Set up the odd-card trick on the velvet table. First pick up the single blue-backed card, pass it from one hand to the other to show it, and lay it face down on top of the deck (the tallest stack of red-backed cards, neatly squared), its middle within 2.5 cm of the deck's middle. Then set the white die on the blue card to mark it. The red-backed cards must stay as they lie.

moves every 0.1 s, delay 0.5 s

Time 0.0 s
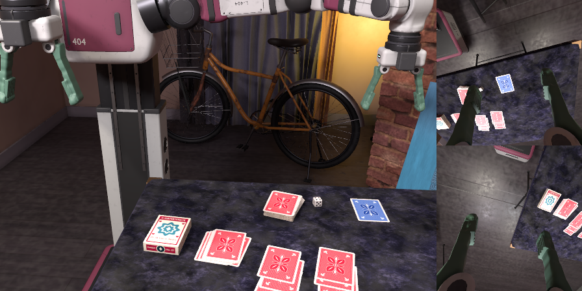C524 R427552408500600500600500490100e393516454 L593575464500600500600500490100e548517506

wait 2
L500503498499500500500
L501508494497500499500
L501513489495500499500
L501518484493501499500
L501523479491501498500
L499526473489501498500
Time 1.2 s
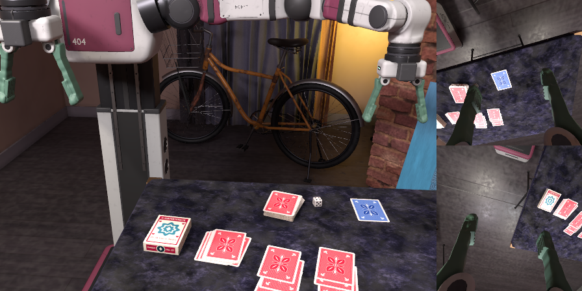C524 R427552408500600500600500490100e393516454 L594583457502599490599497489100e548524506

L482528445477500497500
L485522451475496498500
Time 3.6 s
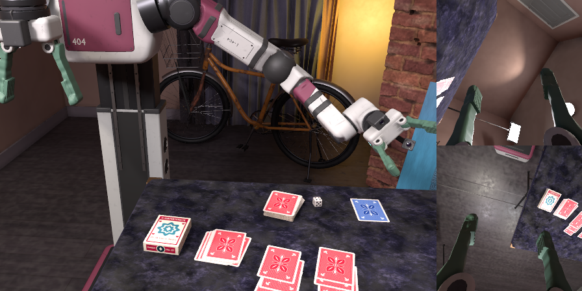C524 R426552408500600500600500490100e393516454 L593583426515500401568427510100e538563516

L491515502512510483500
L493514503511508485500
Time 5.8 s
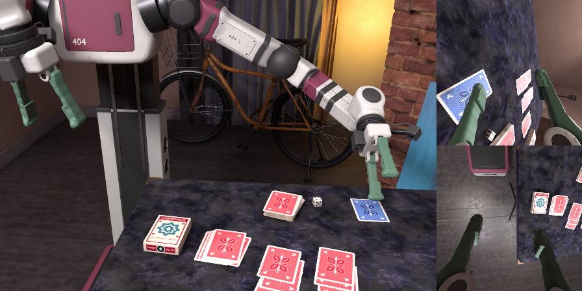C524 R429565413521596517590488457082e388527453 L581605429494554416497416446078e541559514

R503522515523523492500 L499499501500500500462
R503521515524523493500
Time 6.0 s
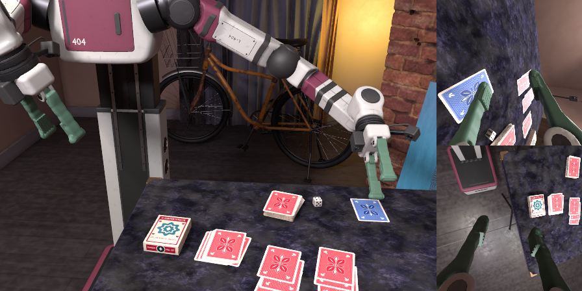C524 R430572417533591525578488439064e385535454 L581605429495554416497416446060e540559514

R503520515525522494500 L500500500
R502520514526521494500
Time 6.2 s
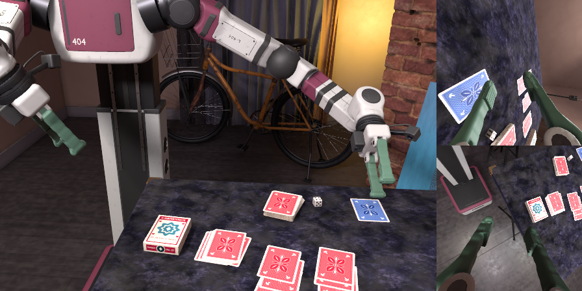C524 R431577420545583531564494424050e383543455 L581605429494554416496416446042e540559514

R501519513526521495500 L500500500
R501518513527520495500
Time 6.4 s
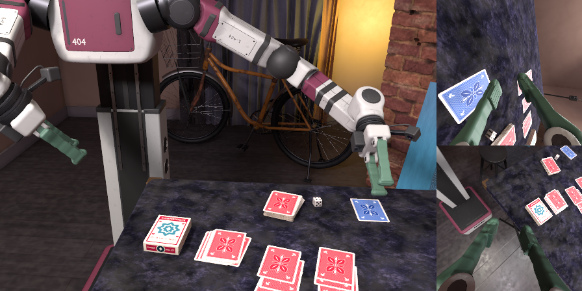C524 R432583423556575536549505413033e380550458 L581605429494554416497416446024e540559514

R500517512527519495500
R500517512528518495500
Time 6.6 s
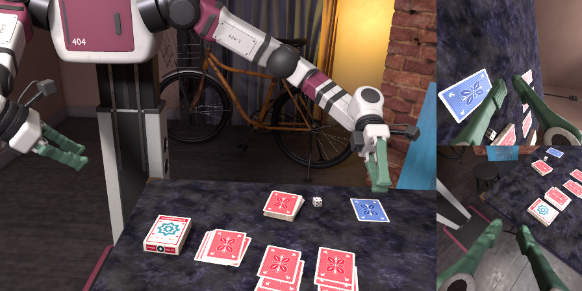C524 R433588428568562538530524408026e377561463 L581605429495554416497416446002e540559514

R499516512528517495500
R498516512529517494500
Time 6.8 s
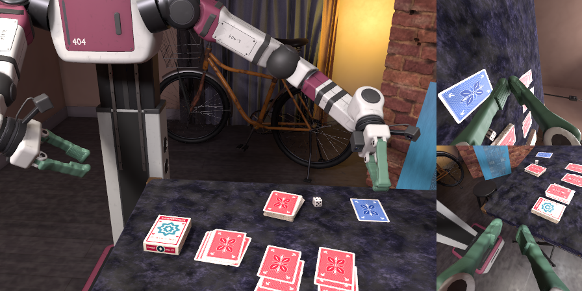C524 R433593430577551538517541410026e376567467 L581605429494554416497416446000e540559514

R498516511529516494500
R497516511530515494500
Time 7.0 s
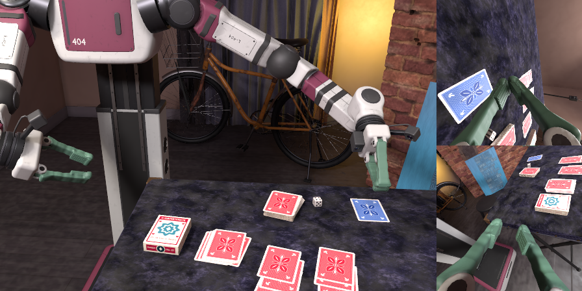C524 R433596433584540536506559419026e375572471 L581605429495554416497416446000e540559514

R497516510530514494500
R496515510528513494500
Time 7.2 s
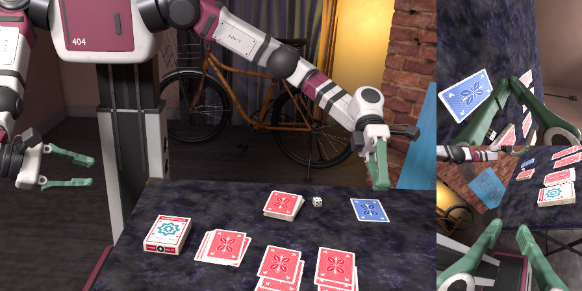C524 R433600436590529532499575434026e374577476 L581605429495554416497416446000e540559514

R497512508522511495500
R498508505516508497500
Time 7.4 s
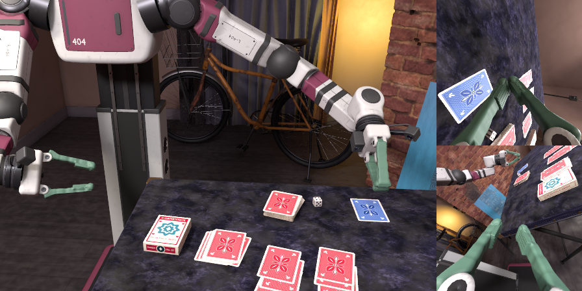C524 R433603437594521527496585447026e373580479 L581605429495554416497416446000e540559514

R499504503508503498500
hold
